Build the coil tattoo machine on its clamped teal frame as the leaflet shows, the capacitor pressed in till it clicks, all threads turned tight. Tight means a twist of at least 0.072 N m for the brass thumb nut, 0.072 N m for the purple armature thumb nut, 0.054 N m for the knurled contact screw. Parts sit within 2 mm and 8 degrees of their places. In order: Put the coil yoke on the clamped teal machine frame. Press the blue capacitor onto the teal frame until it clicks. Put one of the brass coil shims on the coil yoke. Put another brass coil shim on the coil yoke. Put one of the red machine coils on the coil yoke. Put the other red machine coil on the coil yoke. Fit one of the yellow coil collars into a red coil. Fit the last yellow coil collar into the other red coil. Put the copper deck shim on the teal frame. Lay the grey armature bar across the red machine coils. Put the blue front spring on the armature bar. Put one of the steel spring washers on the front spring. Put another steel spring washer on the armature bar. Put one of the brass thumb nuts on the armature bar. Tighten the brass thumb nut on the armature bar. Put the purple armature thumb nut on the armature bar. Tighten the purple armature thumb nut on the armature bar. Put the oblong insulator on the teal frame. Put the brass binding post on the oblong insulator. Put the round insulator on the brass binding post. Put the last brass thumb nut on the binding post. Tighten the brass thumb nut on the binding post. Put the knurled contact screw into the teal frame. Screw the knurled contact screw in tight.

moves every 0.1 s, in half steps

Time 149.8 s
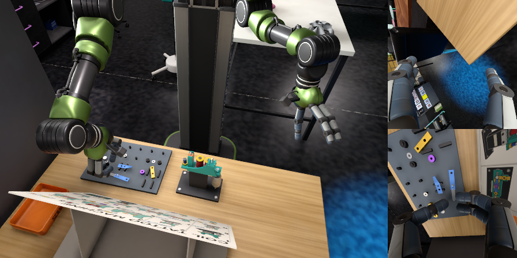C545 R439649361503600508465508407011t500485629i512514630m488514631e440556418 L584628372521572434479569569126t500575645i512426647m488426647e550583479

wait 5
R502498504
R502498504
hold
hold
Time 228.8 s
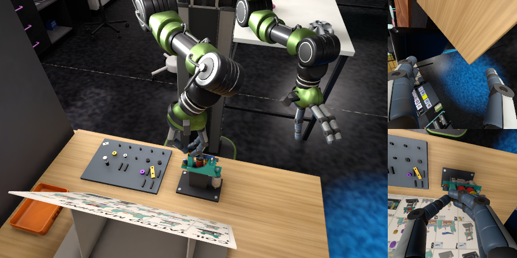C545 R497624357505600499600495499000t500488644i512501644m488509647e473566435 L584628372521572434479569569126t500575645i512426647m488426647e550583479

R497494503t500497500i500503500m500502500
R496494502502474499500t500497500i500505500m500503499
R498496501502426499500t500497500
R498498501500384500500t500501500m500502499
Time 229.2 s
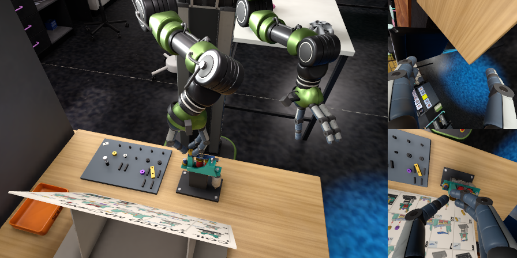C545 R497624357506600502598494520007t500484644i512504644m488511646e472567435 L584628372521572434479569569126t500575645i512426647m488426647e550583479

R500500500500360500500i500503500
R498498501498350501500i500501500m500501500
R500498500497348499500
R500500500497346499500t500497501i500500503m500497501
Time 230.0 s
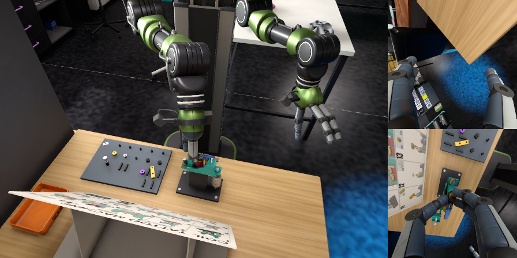C545 R498624356499600506485494599008t500483645i512508647m488508647e462576449 L584628372521572434479569569126t500575645i512426647m488426647e550583479

Rt500504499i500494498m500496498
R499500503500526500500t500509496i500490496m500493496
R497500503500574500500t500513495i500488495m500491495
R496498502500618500500i500490496
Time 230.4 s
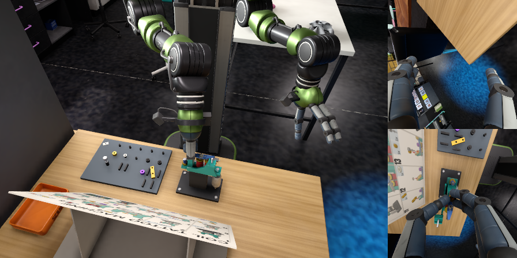C545 R497624356501600506506494600000t500487644i512503645m488506646e463576449 L584628372521572434479569569126t500575645i512426647m488426647e550583479

R494498502500642500500
R497498503499650503500i500496498m500491496
R496498506499654503500i500498499m500490496
R496498506499654503500
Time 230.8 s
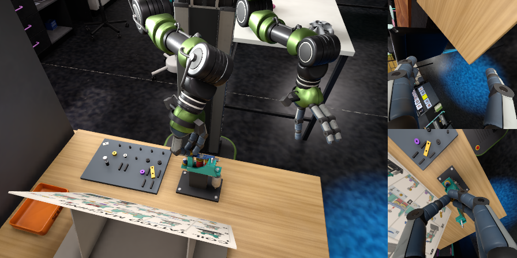C545 R497624357506600504579493560000t500488644i512500644m488507646e468572443 L584628372521572434479569569126t500575645i512426647m488426647e550583479

R496498506499654503500
R496496506502626504500t500504499i500499500m500495498
R497496503502578504500t500499500i500499500m500500499
R497496503t500498500i500501500m500501500
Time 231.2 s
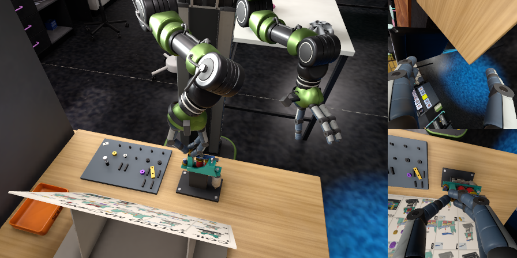C545 R497624357505600500600495499000t500487644i512501645m488509646e472566435 L584628372521572434479569569126t500575645i512426647m488426647e550583479

R497494503t500497500i500503500m500502500
R496494502500474500500t500497500
R498494501499428498500t500499500i500503500m500501499
R499498498499384498500t500502500
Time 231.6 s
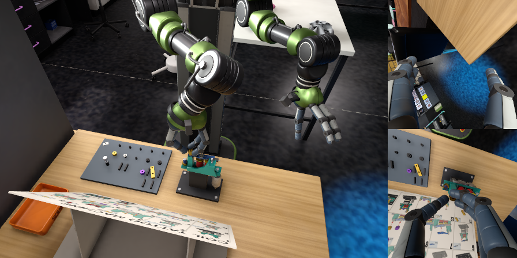C545 R497624357506600501598494520005t500485644i512503644m488511646e472567436 L584628372521572434479569569126t500575645i512426647m488426647e550583479

R500498500500358500500t500504500
R499498498498350501500t500503500i500501500
R500498500498348501500
R500500500497348499500t500496502i500500502m500497501
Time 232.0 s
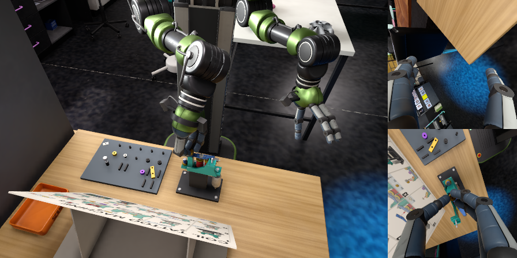C545 R497624357503600506549493587004t500487644i512505645m488511646e467573445 L584628372521572434479569569126t500575645i512426647m488426647e550583479

R500502500497348499500t500496501i500499502
R502502499497374499500m500496501
R500502500496422500500i500502500m500495500
Rt500504499i500498499m500498499
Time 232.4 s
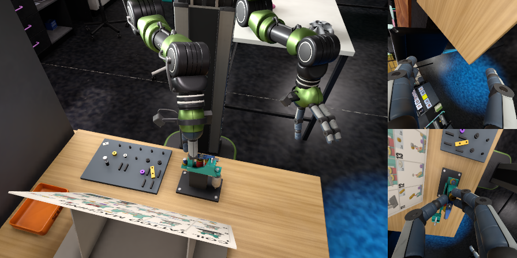C545 R498624356499600506485494599007t500483645i512507647m488508647e462576449 L584628372521572434479570569126t500575645i512426647m488426647e550583479

Rt500509497i500493497m500495497
R498500501499526498500t500513495i500489495m500492495
R496500502502574499500m500491496
R497500503500616500500i500491496
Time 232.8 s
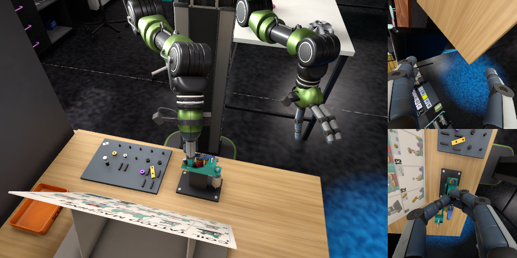C545 R497624356501600506506494600000t500488644i512501645m488507646e463576450 L584628372521572434479569569126t500575645i512426647m488426647e550583479

R495498504500640500500i500494497m500491496
R495498504499650503500i500498500
R495498504499654503500t500509496
R496498506499654503500
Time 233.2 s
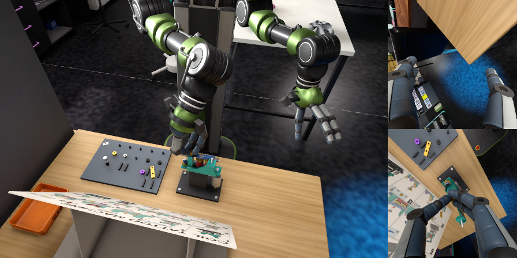C545 R497624357505600504572493569000t500488644i512500644m488507646e468572443 L584628372521572434479569569126t500575645i512426647m488426647e550583479

R498498505499654503500
R496498506501626502500t500505499i500499500m500495498
R495498504501578502500t500499500i500500499m500499500
R497498503t500498500i500502500m500501500
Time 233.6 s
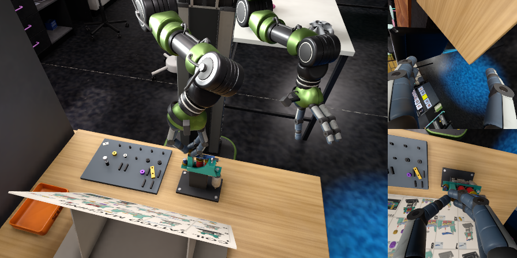C545 R497624357506600500600494501000t500488644i512500645m488508647e472566435 L584628372521572434479569569126t500575645i512426647m488426647e550583479

R497496503t500497500i500503500m500502499
R497494503500476500500t500497500i500504500m500502499
R498496501500428500500
R499498498500384500500t500501500
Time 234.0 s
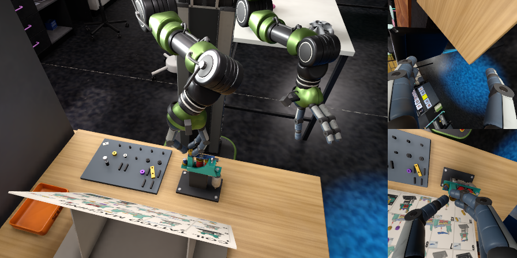C545 R497624357506600501599494511005t500485644i512503644m488511646e472567436 L584628372521572434479569569126t500575645i512426647m488426647e550583479

R499498498500358500500t500503500
R499498498498350501500i500501501
R500498500498348501500
R500500500497348499500t500495501i500500502m500496500
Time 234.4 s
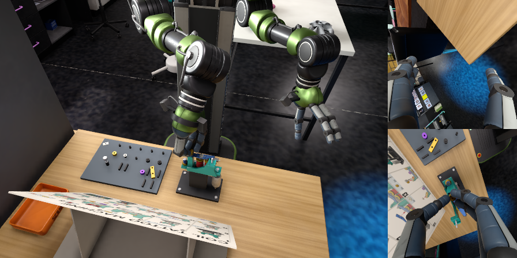C545 R497624357503600506549493587004t500487644i512505645m488511646e467573445 L584628372521572434479569569126t500575645i512426647m488426647e550583479

R500502500497346499500t500495502i500499502
R502502499497374499500
R499500498496422500500i500501500m500496500
Rt500502500i500497499m500499500
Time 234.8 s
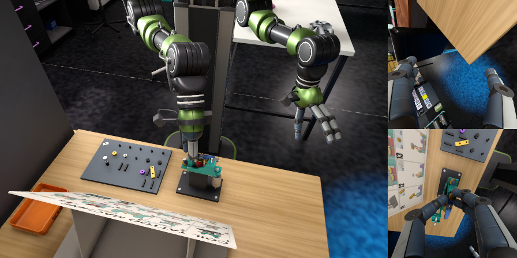C545 R498624356499600506485494599009t500482646i512507648m488508647e462576449 L584628372521572434479569569126t500575645i512426647m488426647e550583479

R498500501t500507497i500493496m500496498
Rt500512495i500489495m500492496
Rt500511495i500489495m500491496
hold
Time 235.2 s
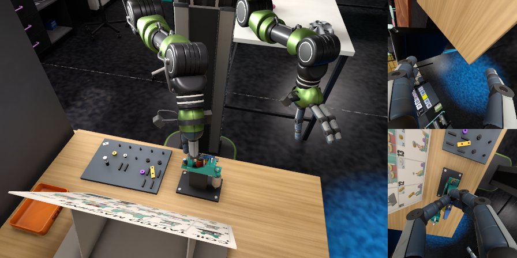C545 R497624356499600505483495598000t500488643i512502645m488507646e462577450 L584628372521572434479569569126t500575645i512426647m488426647e550583479

Rm500491496
Ri500494498m500490496
hold
R499500503500508500500
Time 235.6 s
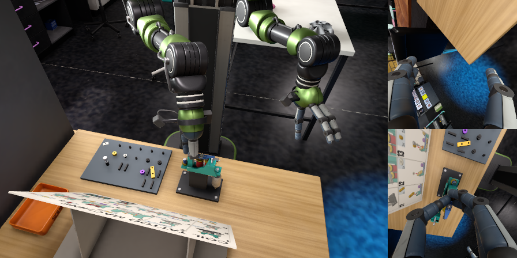C545 R497624356499600505484495598000t500489643i512501645m488507646e462577450 L584628372521572434479569569126t500575645i512426647m488426647e550583479

R499500503502550499500
R497500503502596499500m500490495
R497500503500632500500t500507498i500496498
R495502504498646501500
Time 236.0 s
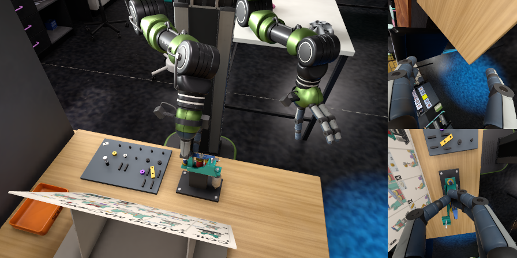C545 R497624356503600506536493593000t500489643i512499645m488506646e464575448 L584628372521572434479569569126t500575645i512426647m488426647e550583479

R495500504499652503500
R495500504499654503500
R496502506501654502500
R496502506502646504500t500506498i500498499m500492497
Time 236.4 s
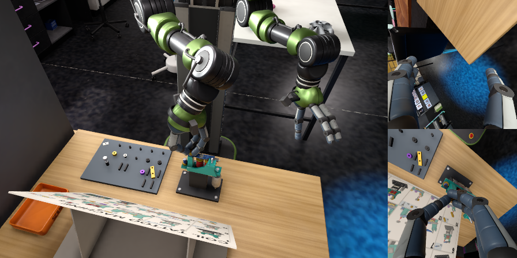C545 R497624357507600501595493531000t500489643i512499645m488506645e470570440 L584628372521572434479569569126t500575645i512426647m488426647e550583479

R496500506502604504500t500502499i500499500m500497499
Rt500499500i500501500m500501500
R495498504t500498500i500502500m500502500
R497496503502496499500t500496500i500504500m500502499
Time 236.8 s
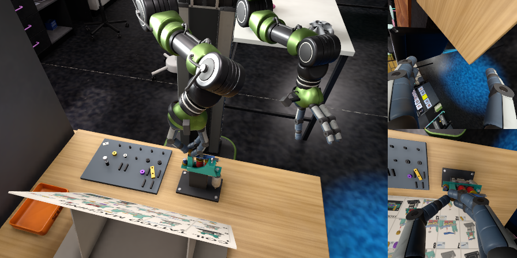C545 R497624357505600500600495498001t500487643i512501645m488509646e473566434 L584628372521572434479569569126t500575645i512426647m488426647e550583479

R496496502502452499500m500502499
R498496501500406500500t500499500i500503500
R500498500500370500500t500502500
R500498500500354500500t500504500i500502500
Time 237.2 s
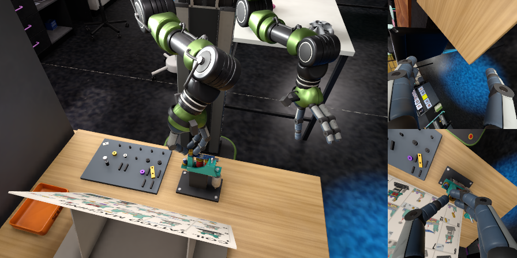C545 R497624357505600504587494548004t500486643i512504645m488511645e471569439 L584628372521572434479569569126t500575645i512426647m488426647e550583479

R499498498498348501500
R499500498497346499500t500495502i500501502m500498501
R500500500497346499500i500500502
R502502499497356499500m500497501
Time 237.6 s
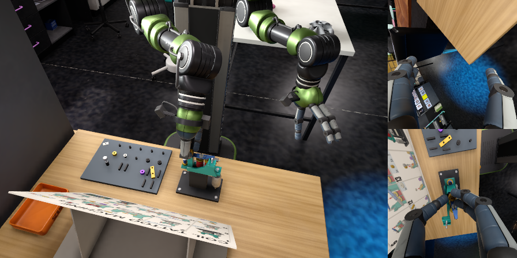C545 R498624357501600507517493598008t500483645i512506647m488510646e465575447 L584628372521572434479569569126t500575645i512426647m488426647e550583479

R500500500495398498500i500501500m500496500
R499500498497446497500m500495500
Rt500502499i500496498m500499499
R498500501500506500500t500507497i500492497m500496497
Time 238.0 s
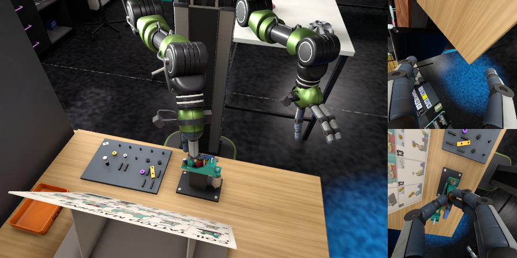C545 R498624356499600505483495598009t500482645i512507647m488508647e462577450 L584628372521572434479569569126t500575645i512426647m488426647e550583479

R499500503500550500500t500512496i500489496m500492496
R497500503500596500500t500511496i500489496m500491496
R496500502500632500500
R495500504501648502500t500508497m500491496
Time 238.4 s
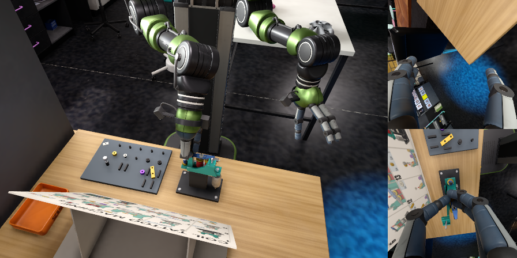C545 R497624356503600506535493593000t500488643i512498644m488507646e464575448 L584628372521572434479569569126t500575645i512426647m488426647e550583479

R495498504499654503500i500499500m500490496
R495498504499654503500t500508497
R496500506499654503500
R496500506500646504500t500506498m500492497
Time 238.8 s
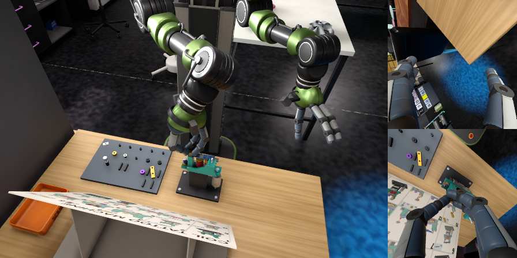C545 R497624357507600501595493531000t500488643i512498644m488507646e470570440 L584628372521572434479569569126t500575645i512426647m488426647e550583479

R496498506502604504500t500502499m500497499
Rt500499500i500501500m500501500
R497496503t500497500i500502500m500502499
R497496503500496500500t500496500i500504500m500502499
